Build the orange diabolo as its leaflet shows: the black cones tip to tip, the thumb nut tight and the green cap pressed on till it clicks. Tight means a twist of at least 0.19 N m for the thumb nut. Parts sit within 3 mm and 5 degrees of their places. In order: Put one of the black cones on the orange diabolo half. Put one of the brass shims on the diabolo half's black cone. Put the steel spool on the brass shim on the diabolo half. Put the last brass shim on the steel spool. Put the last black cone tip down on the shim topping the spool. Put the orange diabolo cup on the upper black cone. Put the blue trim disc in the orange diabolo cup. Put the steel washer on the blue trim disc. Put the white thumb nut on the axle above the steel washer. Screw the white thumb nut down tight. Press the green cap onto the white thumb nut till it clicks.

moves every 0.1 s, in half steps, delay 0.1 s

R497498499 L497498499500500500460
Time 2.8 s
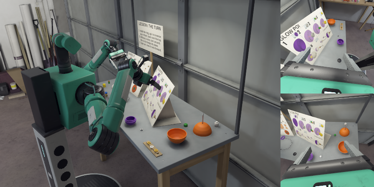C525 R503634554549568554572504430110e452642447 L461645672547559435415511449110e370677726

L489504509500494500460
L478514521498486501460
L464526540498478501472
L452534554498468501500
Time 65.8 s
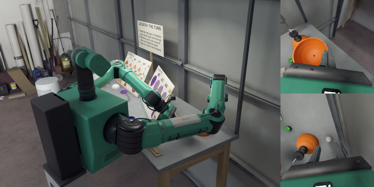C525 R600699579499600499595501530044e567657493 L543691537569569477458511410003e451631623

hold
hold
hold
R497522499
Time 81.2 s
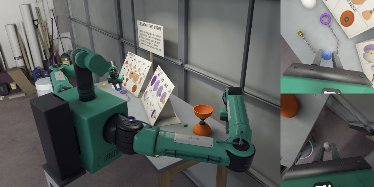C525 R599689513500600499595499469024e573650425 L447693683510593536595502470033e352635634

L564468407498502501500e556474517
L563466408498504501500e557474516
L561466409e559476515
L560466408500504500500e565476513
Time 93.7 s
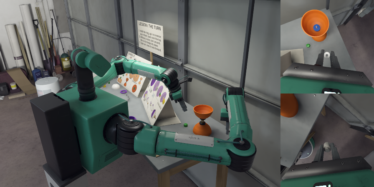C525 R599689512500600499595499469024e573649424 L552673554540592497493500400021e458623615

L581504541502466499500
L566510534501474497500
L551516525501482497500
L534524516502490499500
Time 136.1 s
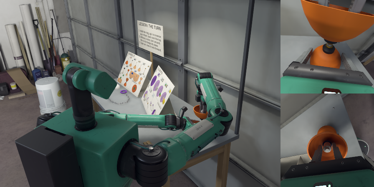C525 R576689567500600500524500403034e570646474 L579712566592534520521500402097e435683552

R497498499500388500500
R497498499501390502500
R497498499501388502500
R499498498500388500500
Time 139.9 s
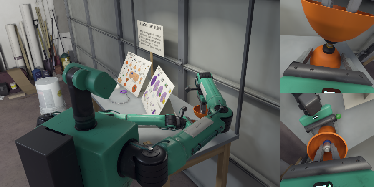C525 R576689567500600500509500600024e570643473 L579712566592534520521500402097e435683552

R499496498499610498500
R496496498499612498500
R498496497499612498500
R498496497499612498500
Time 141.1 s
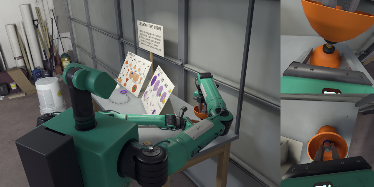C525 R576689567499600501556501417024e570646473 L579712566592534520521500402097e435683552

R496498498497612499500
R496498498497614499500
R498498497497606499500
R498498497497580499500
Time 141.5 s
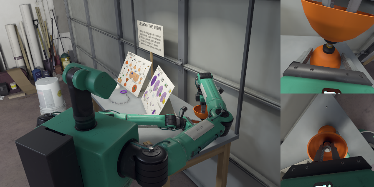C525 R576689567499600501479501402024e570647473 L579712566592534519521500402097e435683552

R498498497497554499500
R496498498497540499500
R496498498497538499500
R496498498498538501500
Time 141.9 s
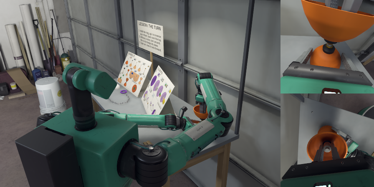C525 R576689567500600501437501422024e570647474 L579712566592534519521500402097e435683552

R497498499500488500500 L497498499500500500500
hold
R497498499500486500500
hold
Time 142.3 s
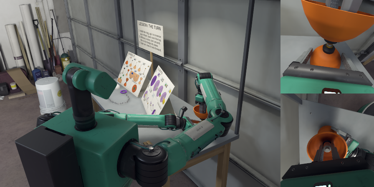C525 R576689567500600501436501423024e570647474 L579712566592534519520500402097e435683553

hold
R497498499500512500500
R497498499500524500500
R497498499500532500500
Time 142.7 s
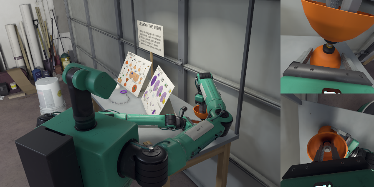C525 R576689567500600501432501427024e570647474 L579712566592534519520500402097e435683553

R496498498500530500500
R498498497500520500500
hold
hold
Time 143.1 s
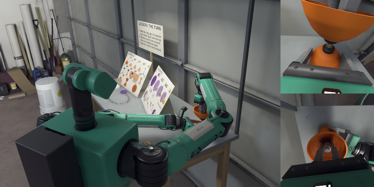C525 R576689567500600501421501439024e570647474 L579712566592534519520500402097e435683553

R497498499500508500500
R497498499500514500500
R497498499500518500500
R497498499500518500500
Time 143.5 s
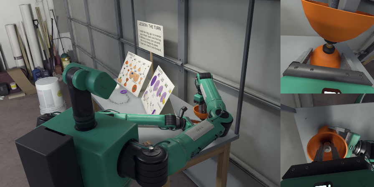C525 R576689567500600501417500444024e570647474 L579712566592534519520500402097e435683553

hold
hold
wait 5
R497498499499502498512 L497498499500498500513
R497494499 L494496499
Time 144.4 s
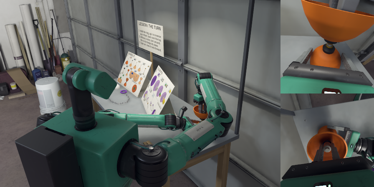C525 R576689567500600501414500449024e570647474 L579712566592534519520500402097e435683553

R497468499 L475490494
R496442498500500500500 L450484489
R494432499 L427480485
R494444499500494500500 L420478482
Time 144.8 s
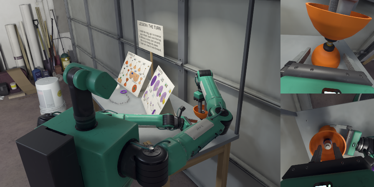C525 R576683567500600500413501450036e569644475 L574711565592534520521500402110e430685555

R497466499500462500500 L431482484
R499488498500426500500 L450486489e456500516
R499498498500408500500 L475492494e479492511
R499498498500404500500
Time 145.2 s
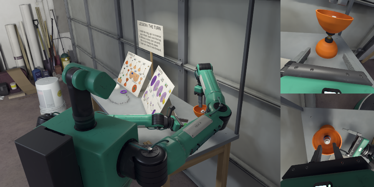C525 R576676567501600500430501429036e568640475 L560707562592534520521500402110e416688558

R498498497500406500500
R498498497500406500500 L498498497
R498498497499406503500
R496498498499406503500
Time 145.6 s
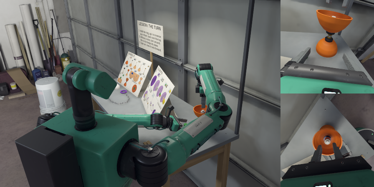C525 R576676567501600501492501400036e569639475 L559707562592534520521500402110e415687559

R497498499500404500500
R499498498502410499500
R498498497500444500500
R498498497500478500500
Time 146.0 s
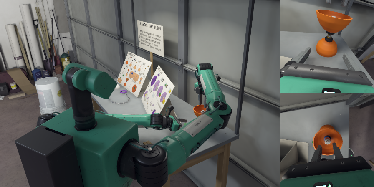C525 R576676567500600500556500417036e569638475 L559707562592534520521500402110e415687559

hold
hold
R498516497 L520504502
R498536497 L542510507
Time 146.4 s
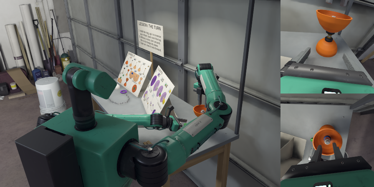C525 R576676567500600500563500423036e569638475 L559707562592534520521500402110e415687559

R501548497 L555514508
R501544497 L553514509
R498538497 L549512510
R498528497 L543510508
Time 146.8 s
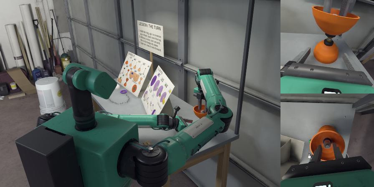C525 R576685567500600500563500423036e570643474 L570710564592534519521500402110e425686556

R496516498 L536506505
L529504505
L517502504
Le512490497
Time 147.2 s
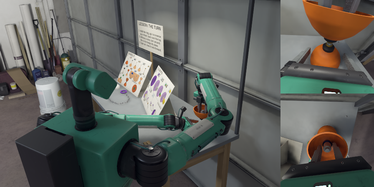C525 R576689567500600500563500423036e570645474 L578712566592534520521500402110e434684552

hold
L496496498502500499494
hold
hold
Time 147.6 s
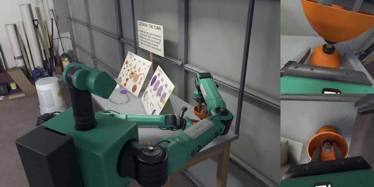C525 R576689567500600500563500423036e570645474 L579712566592534520521500402110e435684552

L497498499500500500494
hold
L496498498500500500494
hold
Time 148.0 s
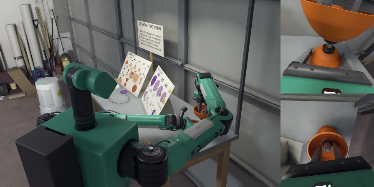C525 R576689567500600500563500423036e570645474 L579712566592534520521501402098e435684552

hold
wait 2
R499498498500500500464
hold
hold
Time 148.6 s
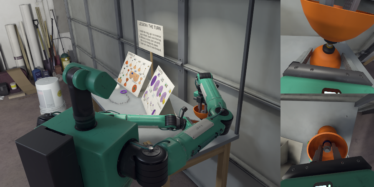C525 R576689567500600500563500423024e570645474 L579712566592534520521501402097e435684552

R496496498
R496496498500504500500
R496496498500510500500
R496496498500516500500
R497496499500520500500
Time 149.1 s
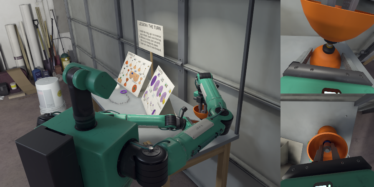C525 R576689567500600500561500421024e570645474 L579712566592534519520501402097e435683552

R497496499500518500500
R497496499500512500500
R497496499500508500500
R496498498500498500500 L497498499500500500500
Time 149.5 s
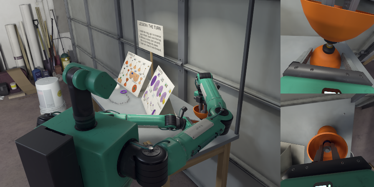C525 R576689567500600500552500415024e570645474 L579712566592534519520500402097e435683552

hold
hold
hold
hold
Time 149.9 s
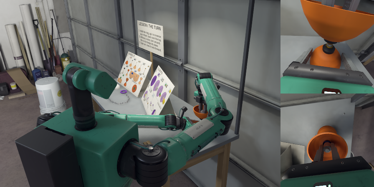C525 R576689567500600500553500415024e570645474 L579712566592534520521501402097e435684552

R498498497500508500500
R498498497500518500500
R499498498500526500500
R497498499500526500500 L497498499500498500504
hold
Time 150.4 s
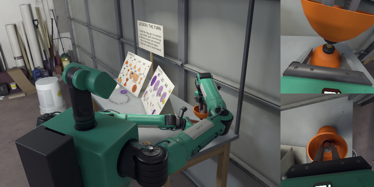C525 R576689567500600500544500410024e570645474 L579712566592534518519501402097e435683553

hold
R497498499500504500500
hold
hold
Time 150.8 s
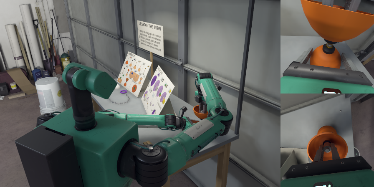C525 R576689567500600500538500408024e570645474 L579712566592534518519501402097e435683553

hold
hold
R497498499499502498512 L497498499500498500513
hold
L497496499
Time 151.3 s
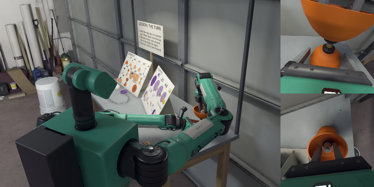C525 R576689567500600500538500407036e570645474 L579712566592534519520500402110e435683553

R498496497
hold
hold
hold
hold
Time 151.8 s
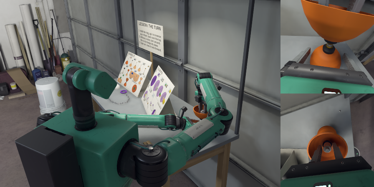C525 R576689567500600500537500407036e570645474 L579712566592534519520500402110e435683552

R497474499500498500500 L475492494
R498450497502498499500 L450486489
R499434487502496496500 L425478486
R506436472505494492500 L413472486498498501500
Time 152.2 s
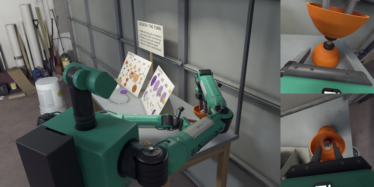C525 R576683566501600500538500408036e570643474 L573711565592534519520500402110e430685554

R517452452510490486500 L425472500495488508500e442498525
R526474432514488481500 L444474516494480513500e471486518
R534486415517486478500 L468474525494474516500e501480509
R538488407517484475500 L481478531490470518460e519476504
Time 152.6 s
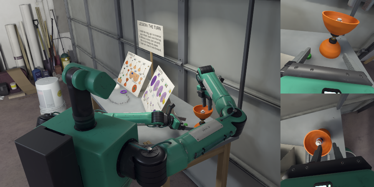C525 R580674555512599509545503411036e579640462 L558705566587540527530499405110e417686559

R537486401518482472500 L486478535490468518460
R533484403518482472500 L485480536490468518460
R533484403518482472500 L484480534490468518464
R533484403520482471500 L485480536491468520500
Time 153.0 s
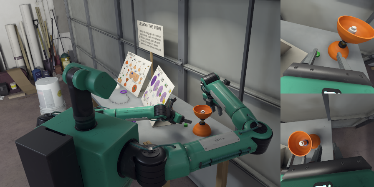C525 R588672535529592525557504418036e591641436 L556701573573554542551498414055e422681560

R535484402520482471500 L490496532492472517500
R533482406519484474500 L495516529494478513500
R531482410517484475500 L501532523495486508500
R526484417516484476500 L502532515498494504500
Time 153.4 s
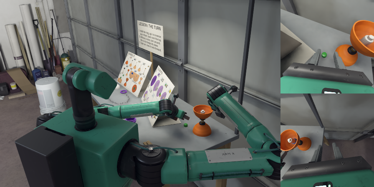C525 R596669515542580542568503426036e596643406 L554702580558564551566500425044e429677558

R519488436512488481500 L502520506
R513490456508492486500
R505494478 L497500499
hold
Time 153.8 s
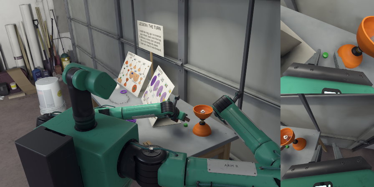C525 R601667502548570552574500432036e593644385 L555706581556565551567500426044e431678557

hold
hold
L503514505
L507532512502498499500
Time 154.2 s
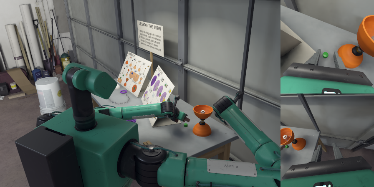C525 R601667502548571552574500432036e593644384 L555707582557564551567500426044e431678557

L507540512
L505536508
L503530505
L499526503
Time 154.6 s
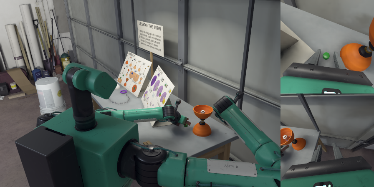C525 R601667502548571552573500432036e593644384 L557715584556564552568500427044e432681555

L497514499
hold
L497498499
L497498499500500500471
hold
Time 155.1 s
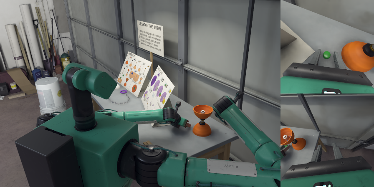C525 R601667502548571552574500432036e593644384 L557718584556564552568500427044e433683554

hold
hold
hold
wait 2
L496472498
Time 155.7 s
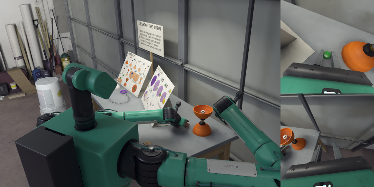C525 R601667502548571552573500432036e593644384 L557718584556564552568500427024e433683554

L498446494500502500500
L498426478499510506500
L497420457498518511500
L497424438497528514500e502452518
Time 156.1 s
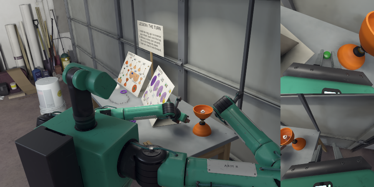C525 R601667502548571552574500432036e593644384 L557707581557566549564502424024e433679556

L496432429497534514500e499452517
L489430431500536507500
L487422442503536501500
L500412455503532493500
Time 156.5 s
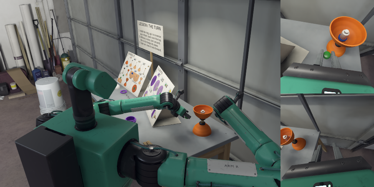C525 R601667502548571552574500432036e593643384 L556692567562570535544505411024e431670560

L524410471501526487500
L556426491499510487500
L577450510496496490500
L579470516496490493500
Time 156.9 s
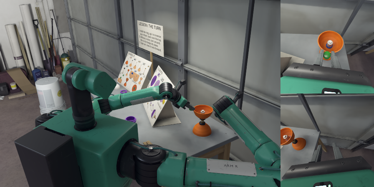C525 R601667502548571552573500432036e593643384 L564676563571565526532503405024e433663561

L565484516497490495500
L542502514
L525516510501496497500
L511516507
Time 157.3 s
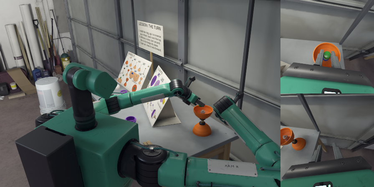C525 R601667502548571552573500432036e593643384 L577674566571564529537500407024e445659554

hold
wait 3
L497498499
hold
L496498500
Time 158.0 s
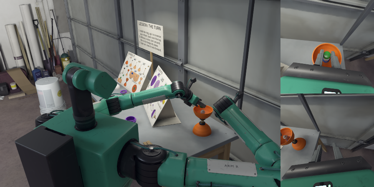C525 R601667502548571552574500432036e593643384 L578676567571564529538500408024e447660553

hold
hold
hold
L503510498
L508520495498500501500
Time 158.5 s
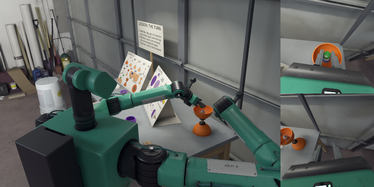C525 R601667502548571552573500432036e593643384 L578676567571564529538500408024e447660553

L506522494
L501514497
L497512499
L496510498
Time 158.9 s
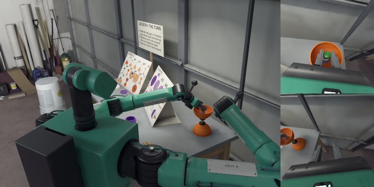C525 R601667502548571552573500432036e593643384 L580681566571564529538500408024e448662552

hold
hold
hold
hold
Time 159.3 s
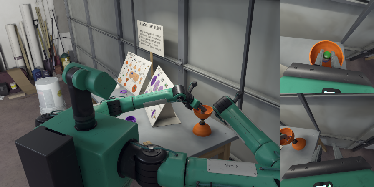C525 R601667502548571552574500432036e593643384 L579682566571564529538500408024e448663552

hold
hold
hold
L499496498
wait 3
L497502499
L497506499
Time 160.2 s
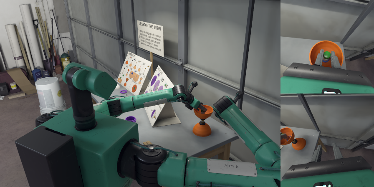C525 R601667502548571552573500432036e593643384 L580682566571564529538500408024e448663552

L497508499
L498508501
L500510500500500500500
L500512500
